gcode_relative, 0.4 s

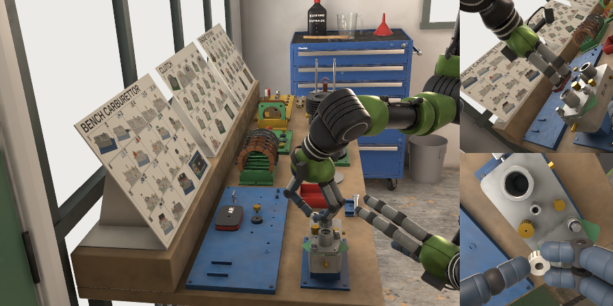R 473 -14 104, -4 3 -100, -76 65 4, 8, tips 0 -13 129, 12 12 131, -12 12 131. L 380 136 163, 56 -83 6, -51 -40 -76, 126, tips 0 75 145, 12 -74 147, -12 -74 147. Base. Camera 622 869 608, 1 -93 -37, -100 1 -6

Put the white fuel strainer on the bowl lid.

T1 G91 G1 X-6.8 Y16.1 Z1.2 A0.0 B0.0 C0.0 S4.8
T2 G91 G1 X0.0 Y0.4 Z-0.1
